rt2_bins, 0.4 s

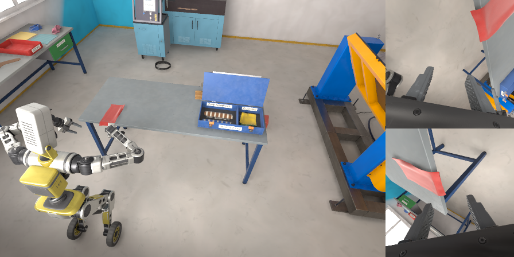R 484 -136 116, 56 47 -69, -74 -10 -66, 58. L 435 114 130, 35 -51 -78, 54 -57 62, 56. Base. Camera -557 -928 1386, 68 9 -73, 15 -99 2

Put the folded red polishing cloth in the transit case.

0 139 137 118 144 111 111 112 151 132 121 100 133 170 126 128 128 128
